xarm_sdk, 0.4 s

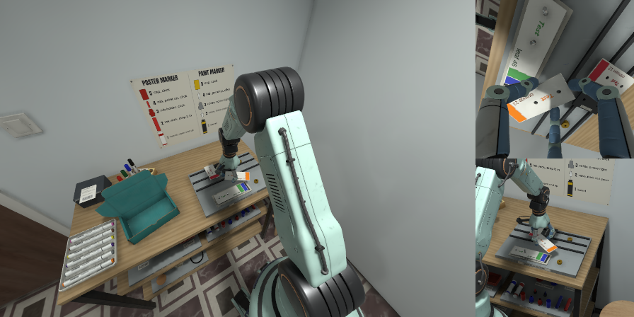R 462 -134 83, 3 1 -100, 98 -18 2, 57, tips 0 -38 147, 28 17 145, -33 19 147. Base. Camera 36 159 713, 55 -45 -70, -63 -78 0
arm.set_servo_cartesian([462.1, -134.1, 83.2, 178.6, -0.6, 79.5])
arm.set_gripper_position(339)
arm.move_thumb(0.0, -37.7, 146.8)
arm.move_index(28.4, 16.8, 145.2)
arm.move_middle(-33.2, 19.3, 146.5)
base.move(0.0, 0.0, 0.0)

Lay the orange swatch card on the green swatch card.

arm.set_servo_cartesian([419.5, -54.9, 78.2, 179.1, -0.9, 103.4])
arm.set_gripper_position(253)
arm.move_thumb(0.0, -33.3, 145.8)
arm.move_index(27.6, 15.9, 145.4)
arm.move_middle(-29.4, 14.0, 145.5)
